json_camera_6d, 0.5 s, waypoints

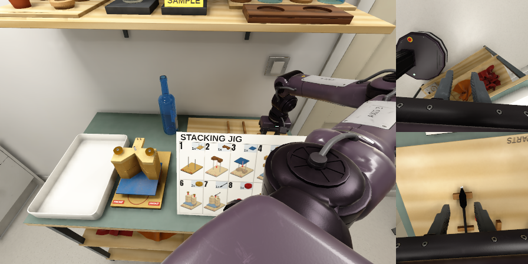R 310 34 802, 0 69 72, -100 -4 3, 42. L -433 359 321, 0 69 72, -75 -47 45, 30. Base. Head -49 46. Camera 1512, 0 -69 -72
{"right": {"position": [0.310, 0.034, 0.802], "rotation": [-0.049, 0.719, -0.693, -0.999, -0.037, 0.032], "gripper": 0.042}, "left": {"position": [-0.433, 0.359, 0.321], "rotation": [-0.656, 0.546, -0.521, -0.754, -0.475, 0.453], "gripper": 0.030}, "base": [0.000, 0.000, 0.000], "head": [-0.855, 0.802]}

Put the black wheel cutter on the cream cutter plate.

{"right": {"position": [0.308, 0.034, 0.802], "rotation": [-0.050, 0.719, -0.693, -0.999, -0.038, 0.033], "gripper": 0.034}, "left": {"position": [-0.434, 0.359, 0.321], "rotation": [-0.656, 0.546, -0.520, -0.754, -0.475, 0.453], "gripper": 0.030}, "base": [0.000, 0.000, 0.000], "head": [-0.854, 0.802]}
